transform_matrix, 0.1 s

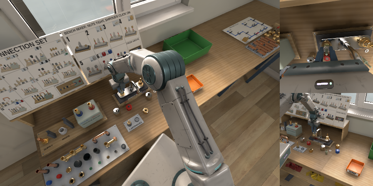R 242 591 97, 0 1 -100, 96 -28 0, 19. Base. Head 41 58. Camera -25 196 797, 40 35 -85, 66 -75 0
matrix: 0.275 0.961 0.000 0.242 0.961 -0.275 0.011 0.591 0.010 -0.003 -1.000 0.097; gripper: 0.019
base: 0.000 0.000 0.000
head: 0.718 1.012

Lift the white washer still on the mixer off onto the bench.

matrix: 0.273 0.962 0.000 0.242 0.962 -0.273 0.011 0.590 0.011 -0.003 -1.000 0.122; gripper: 0.000
head: 0.716 1.011
